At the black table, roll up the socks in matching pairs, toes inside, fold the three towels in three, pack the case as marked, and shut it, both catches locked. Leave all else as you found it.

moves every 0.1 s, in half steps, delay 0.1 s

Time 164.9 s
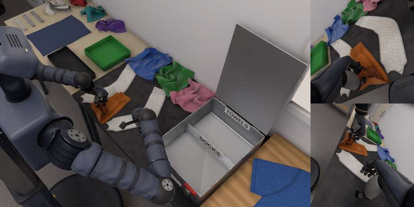C552 R475788442500600500463500593053t515513624i521581625m504581625r488581622l473582609e500736342 L424798480480595478435470430005t515460623i522440626m504441625r487446622l473445609e342755503

L514516512509490494500r500501500
L515518510509488494500
L515518510507488493500t504473487
L511514508506492495500
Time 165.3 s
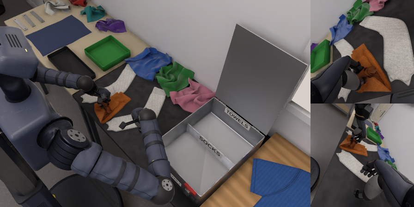C552 R475788442500600500463500593053t515513624i521581625m504581625r488581622l473582609e500736342 L427802482486597482440477423005t515460623i522440626m504441626r487446622l473445609e343758501

L507506505
hold
hold
hold
L499502502489500509500
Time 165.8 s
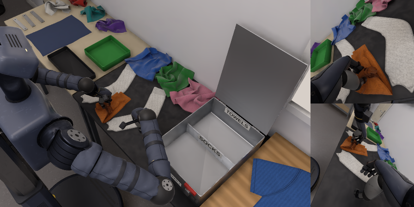C552 R475788442500600500463500593053t515513624i521581625m504581625r488581622l473582609e500736342 L429803483488598484442480421005t515460623i522440626m504441626r487446622l473445609e344759500

L500504503477500518500
L503502502474500521500
L502504501472502519500
L502504501472502519500
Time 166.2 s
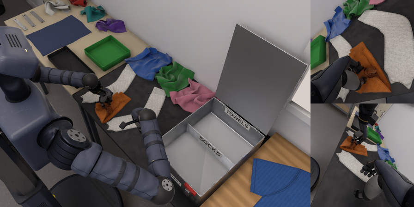C552 R475788442500600500463500593053t515513624i521581625m504581625r488581622l473582609e500736342 L428804483478593472444464425005t515460623i522440626m504441626r487446622l473445609e347758501

L502504501474502521500
L502504501474502521500
L500504500474500521500
L499504502474500521500
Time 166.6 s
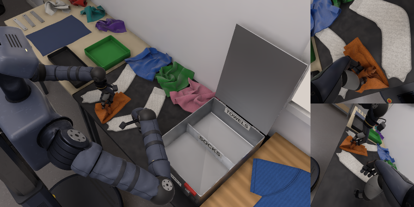C552 R475788442500600500463500593053t515513624i521581625m504581625r488581622l473582609e500736342 L428804483465581454450442435005t515461623i522440626m504441625r487446622l473445609e353758501

L502504501474502521500t504472487
L500506500474502521500e535494502
L500506500476502520500i498518493r500501500e533488508
L499504502484502513500l500501500
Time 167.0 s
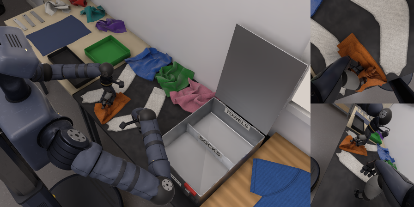C552 R475788442500600500463500593053t515513624i521581625m504581625r488581622l473582609e500736342 L428805482453565440460424449005t515461624i522441625m504441625r487447622l473445609e360758501

Lm500510496
L500498500500500500500
Lt504471486r500501500
L500500500504500498500
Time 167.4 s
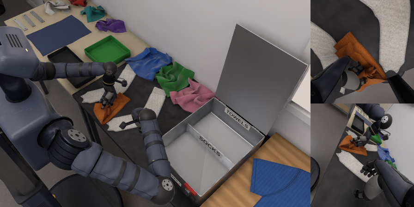C552 R475788442500600500463500593053t515513624i521581625m504581625r488581622l473582609e500736342 L428805482449557436464418455005t515461624i523441625m504442625r487447622l473446609e362756502

L500500500512500489500t502482492i498509496m501503498r500495500l499494501
L499500502523500482500t500503499i498495500m500491500r500489500l499486501
L499498502529500476500t500519501i498485500m500485500r500479500l500479500
L499496502529498476500t500522501i499484500m500487500r501484500
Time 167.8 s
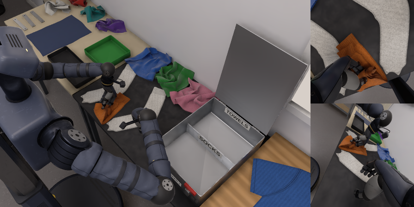C552 R475788442500600500463500593053t515513624i521581625m504581625r488581622l473582609e500736342 L428805483454566441458425448007t515462623i522439625m504439625r487442622l472439610e359756503

L499494502529498476500t500519501m500490500r501489499l501490499
L502496501530500477500t500507500i500496500m500496500
L502498501532500476500t500501500r500498500
L502500501530500475500t500498500
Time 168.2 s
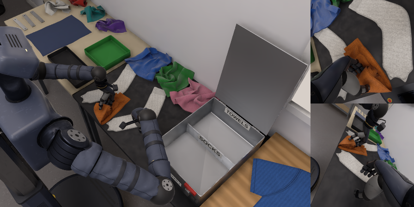C552 R475788442500600500463500593053t515513624i521581625m504581625r488581622l473582609e500736342 L428805484467585458448447433044t515484625i521424625m504425625r488425621l473423609e352756503

L500502500529500476500
L500502500529500476500
L502502501526500479500
L502504501520500485500e484500499
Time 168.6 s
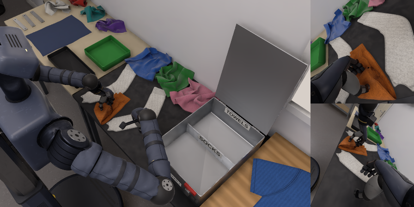C552 R475788442500600500463500593053t515513624i521581625m504581625r488581622l473582609e500736342 L429805485483596479440473424043t515482625i521424625m504425625r488424622l473422609e345757501

L502504501515500489500
L502502504511500491500
L500502503507500493500
L500502500506500495500
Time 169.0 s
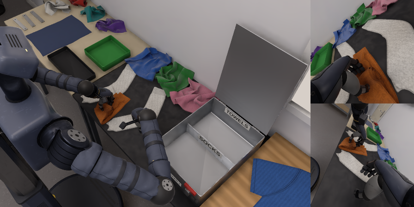C552 R475788442500600500463500593053t515513624i521581625m504581625r488581622l473582609e500736342 L430806486493599491438488422043t515482625i521424625m504425625r488424622l473422609e343757501

L498502499506500495500
L500502500505500496500
L500502500504500498500
hold
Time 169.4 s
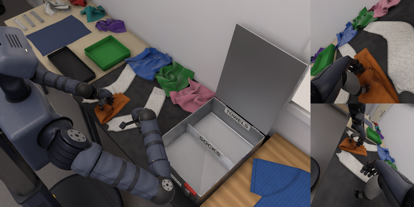C552 R475788442500600500463500593053t515513624i521581625m504581625r488581622l473582609e500736342 L430806486496600495438494422043t515482625i521424625m504425625r488424622l473422609e341758500

Lt500499499
hold
L500500500t500503500i500497500m500496500r500496500l500496500
L498490499500502500500t500504500
L496480499t500504500i500497500
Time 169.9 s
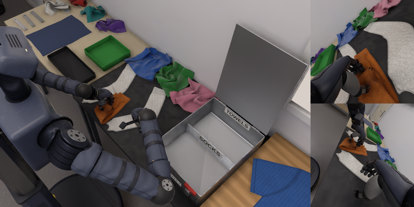C552 R475788442500600500463500593053t515513624i521581625m504581625r488581622l473582609e500736342 L430806486497600496438495422046t515484624i521423625m504422625r488422622l473420609e341758500

L494476498500502500500
L495474497500504500500
L495474497500504500500t500500501
L495476497500504500500
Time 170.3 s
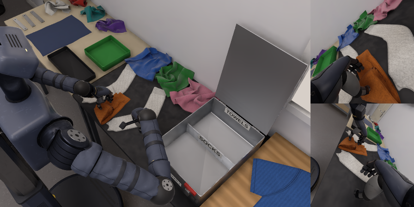C552 R475788442500600500463500593053t515513624i521581625m504581625r488581622l473582609e500736342 L429801485497600496436495423051t515486624i521421625m504421625r488420622l473418609e341757501

L489484492499504502500t500499500
L484492484499506502500
L480498479499508502500
L482498477497508500500
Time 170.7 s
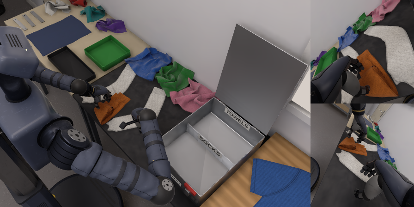C552 R475788442500600500463500593053t515513624i521581625m504581625r488581622l473582609e500736342 L427798483496600496433494426050t515486624i521421625m504421625r488420622l473418609e339756502

L482500477496508502500
L482500477498508503500
L480498479498508503500
L480498479499508502500e491492503
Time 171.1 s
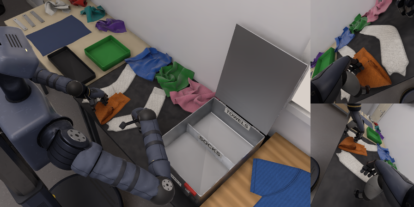C552 R475788442500600500463500593053t515513624i521581625m504581625r488581622l473582609e500736342 L423798478494600494429492430050t515486624i521421625m504421625r488420622l473418609e337755502

L480498479499506502500
L482498480499506502500
L489498488
L496500495497502500500
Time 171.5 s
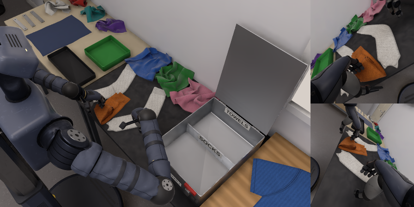C552 R475788442500600500463500593053t515513624i521581625m504581625r488581622l473582609e500736342 L419797474493600494426490433050t515486624i521421625m504421625r488420622l473418609e334754502

hold
hold
L500510500
L500522500
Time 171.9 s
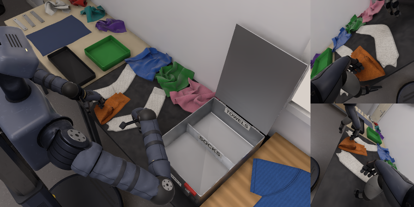C552 R475788442500600500463500593053t515513624i521581625m504581625r488581622l473582609e500736342 L419797473493599493426490434050t515486624i521421625m504421625r488420622l473418609e334754502

L500528500
L500526500
L500526500
L498524499
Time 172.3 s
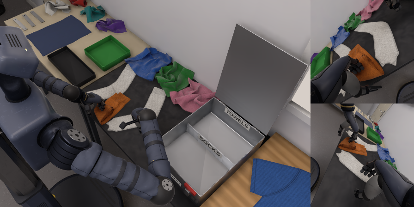C552 R475788442500600500463500593053t515513624i521581625m504581625r488581622l473582609e500736342 L419803474492599493426490434050t515486624i521421625m504421625r488420622l473418609e333755501

L498516499
hold
hold
hold
L495502497
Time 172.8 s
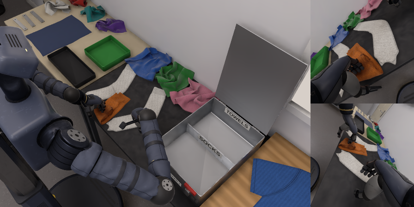C552 R475788442500600500463500593053t515513624i521581625m504581625r488581622l473582609e500736342 L419806473493599493426490434050t515486624i521421625m504421625r488420622l473418609e332755500

L490502493503500500500
L485506490508500491500
L482508487514500483500
L480510486519500479500
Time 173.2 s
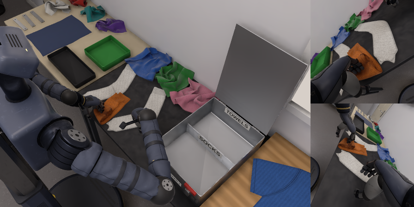C552 R475788442500600500463500593053t515513624i521581625m504581625r488581622l473582609e500736342 L417806472497600497425496434050t515486624i521420625m504421625r488420622l473418609e330756499

L482510487520500478500e468502483
L484510489520500478500
L484510489519500477500
L484510489519500477500
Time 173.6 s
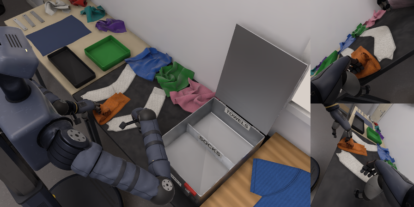C552 R475788442500600500463500593053t515513624i521581625m504581625r488581622l473582609e500736342 L414808470513598512426518435050t515486624i521420625m504420625r488420622l473418609e323756495

L484510489520500478500
L485510490520500478500
L487510491520500478500
L487510491520500475500
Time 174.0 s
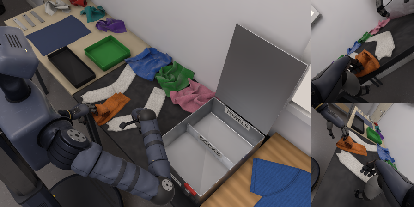C552 R475788442500600500463500593053t515513624i521581625m504581625r488581622l473582609e500736342 L411810468529592526431539439050t515486624i521420625m504420625r488420622l473418609e317757489

L487512491520500475500e494510481
L487512491520500478500e500512483
L489510492520500478500
L493510495520500478500
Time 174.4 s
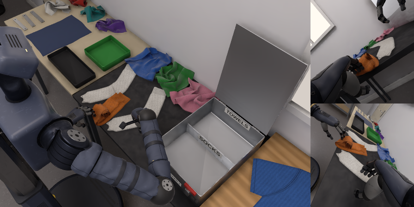C552 R475788442500600500463500593053t515513624i521581625m504581625r488581622l473582609e500736342 L409812467544581540440559447050t515486624i521420625m504420625r488420622l473418609e315759485

L500510497519500477500
L502510501519500477500
L502510501519500479500
L502506501511500488500
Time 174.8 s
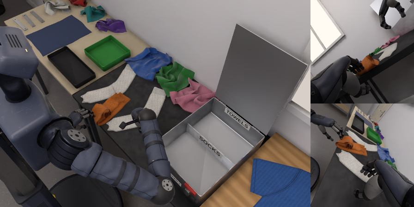C552 R475788442500600500463500593053t515513624i521581625m504581625r488581622l473582609e500736342 L409813467557565550451576457050t515486624i521420625m504420625r488420622l473418609e317763481

L502502501503500495500
hold
hold
L500488500493500510500
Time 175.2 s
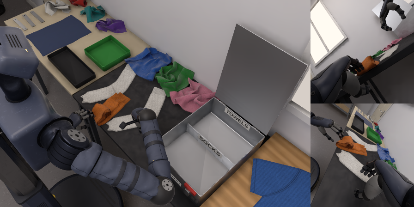C552 R475788442500600500463500593053t515513624i521581625m504581625r488581622l473582609e500736342 L410814467559561552454579459050t515486624i521420625m504420625r488420622l473418609e318764480

L498476499486500517500
L498470499484500520500
L500470497484500520500
L501470498482500519500
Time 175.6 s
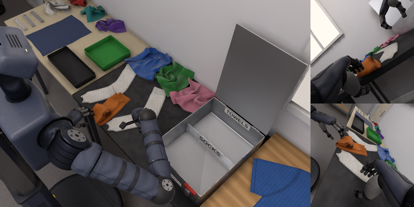C552 R475788442500600500463500593053t515513624i521581625m504581625r488581622l473582609e500736342 L409809467551572546446569452050t515486624i521420625m504420625r488420622l473418609e315761482

L501470498482500519500
L501470498485500519500e499486519
L500472500485500519500
L508478506482500519500
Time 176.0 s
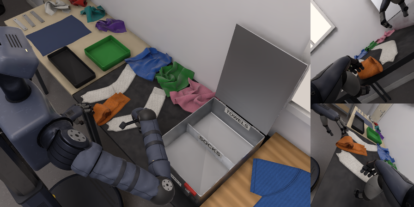C552 R475788442500600500463500593053t515513624i521581625m504581625r488581622l473582609e500736342 L409803466540584536437554444050t515486624i521420625m504420625r488420622l473418609e313758486

L515484510481500521500
L520486514481500523500
L519486515481500523500
L519486515481500521500
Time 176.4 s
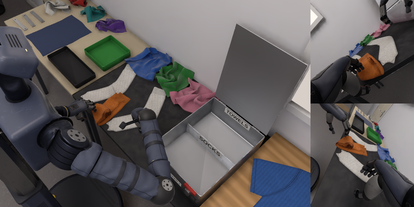C552 R475788442500600500463500593053t515513624i521581625m504581625r488581622l473582609e500736342 L411800468526594523430535438050t515486624i521421625m504420625r488420622l473418609e316756489

L518488513481500521500
L518488513480500522500e539500525
L518490513482500522500e541498526
L515502510487500515500e529500515
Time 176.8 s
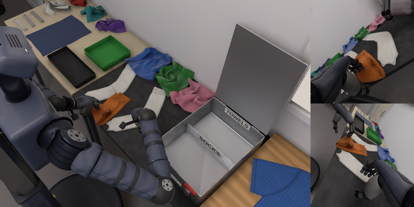C552 R475788442500600500463500593053t515513624i521581625m504581625r488581622l473582609e500736342 L415798470511599509426514434050t515486624i521421625m504420625r488420622l473418609e322756494

L510516507492500509500
L505522506497500505500
L504524505497500505500
L505524503495500504500
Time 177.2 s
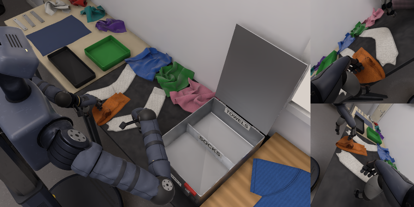C552 R475788442500600500463500593053t515513624i521581625m504581625r488581622l473582609e500736342 L416801472504600504425506434050t515486624i521421625m504420625r488420622l473418609e326757496

L507524505495500504500
L507524505498500503500
L507522505498500503500
L503514502
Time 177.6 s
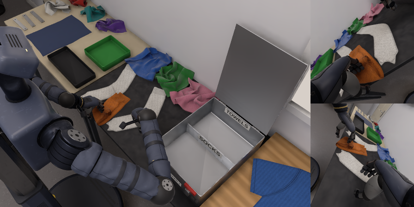C552 R475788442500600500463500593053t515513624i521581625m504581625r488581622l473582609e500736342 L418806473501600501425501434050t515486624i521421625m504421625r488420622l473418609e327757496

L502506501499500502500
hold
L500504500
L500504500
L507504505
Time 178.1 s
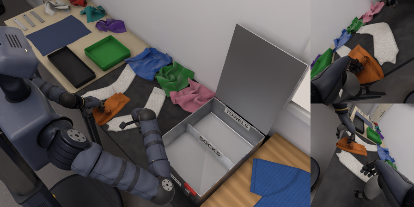C552 R475788442500600500463500593053t515513624i521581625m504581625r488581622l473582609e500736342 L418807473501600501425501434049t515486624i521421625m504421625r488420622l473418609e328758496

L513504509
L516504511m500498500
L517504514
L517504514i501498500m500498501
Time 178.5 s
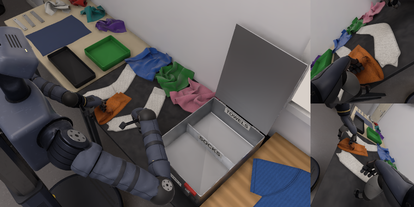C552 R475788442500600500463500593053t515513624i521581625m504581625r488581622l473582609e500736342 L421807475501600501425501434049t515486624i521422625m504421625r488420622l473418609e329758496

L515504513m500498501
L515504513
L517504514
L518504513i500498500e516498509
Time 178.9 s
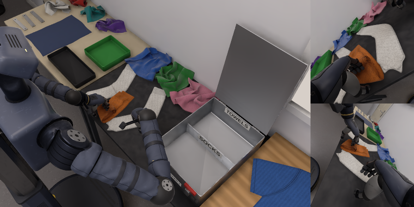C552 R475788442500600500463500593053t515513624i521581625m504581625r488581622l473582609e500736342 L424807477501600501425501434049t515486624i522421625m504421625r488420622l473418609e332758497

L517504514m500497501
L517504514
L515504513i499498501
L515504513
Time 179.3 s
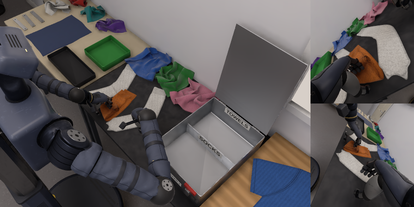C552 R475788442500600500463500593053t515513624i521581625m504581625r488581622l473582609e500736342 L428807480500600500425501434050t515486624i521421625m504421625r488420622l473418609e335758498

L517504514
L517506514
L516506511
L510504507
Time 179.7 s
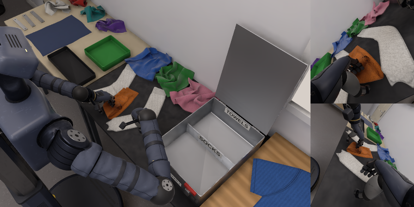C552 R475788442500600500463500593053t515513624i521581625m504581625r488581622l473582609e500736342 L431807483501600501425501434050t515486624i521420626m504420625r488420622l473418609e337758499

hold
Li501499500
hold
L499502502t500496500i500504499m500503500r500504500l500504500
L502490504t500494500m500502500r500506500l500506500
L504476508t500497500i500503500m500503500r500503500l500502500
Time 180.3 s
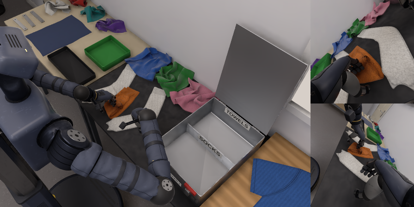C552 R475788442500600500463500593053t515513624i521581625m504581625r488581622l473582609e500736342 L432807483501600501425501434049t515485624i521421625m504421625r488421622l473419609e338758499

L506468509t500494499i500503500r500504500l500504500
L507464507t501487498i500507499m500504499r500504500l500504500
L507464507t500501500i500500501m500501500r500499500l500499500
L509466508t500506501i500498501
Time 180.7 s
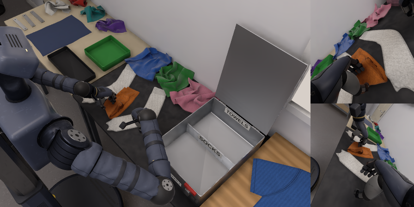C552 R475788442500600500463500593053t515513624i521581625m504581625r488581622l473582609e500736342 L433801485500600500425500434035t515476623i521427625m504425625r488427622l473425609e340757501

L514478512503500495500
L519492518508500491500e504494505
L520502521511500488500e502496504
L521502522511500488500
